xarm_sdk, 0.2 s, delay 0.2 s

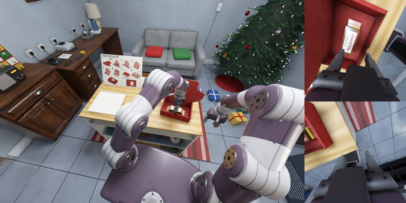R 431 -224 929, 1 0 -100, -6 -100 0, 60. L 498 16 909, 1 1 -100, -98 -18 -1, 65. Base. Head 21 52. Camera 11 21 1544, 58 22 -78, 35 -94 0
right.set_servo_cartesian([431.0, -224.3, 928.8, -179.9, -0.4, -3.4])
right.set_gripper_position(540)
left.set_servo_cartesian([498.1, 15.7, 909.0, -179.2, 0.4, -79.8])
left.set_gripper_position(589)
base.move(0.0, 0.0, 0.0)
head.move(20.6, 51.6)

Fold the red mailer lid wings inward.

right.set_servo_cartesian([433.8, -219.5, 928.7, -180.1, -0.2, -3.4])
left.set_servo_cartesian([500.8, 20.4, 907.3, -179.4, 0.2, -79.8])
base.move(-4.0, -15.3, 2.0)
head.move(20.5, 51.6)
